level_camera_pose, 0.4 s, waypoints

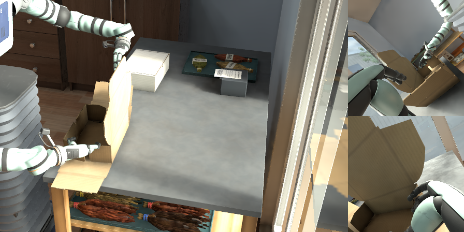R -247 909 1329, 17 23 96, 98 2 -18, 47, tips 18 -4 94, 13 74 97, 5 37 62. L -186 841 1723, 1 83 -55, -2 55 83, 81, tips 13 11 103, 18 -88 105, 3 -89 105. Base. Camera 982, 2 51 86, 100 -4 0
R438727582517523596598502482047t500500500i500500500m500500500 L454710681501583445498555583081t500500500i500500500m500500500 B500500500

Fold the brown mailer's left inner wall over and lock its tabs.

R438729582517522596598501482049t498499499i495506499 L454728675501579439498561579081t501499500i500499499
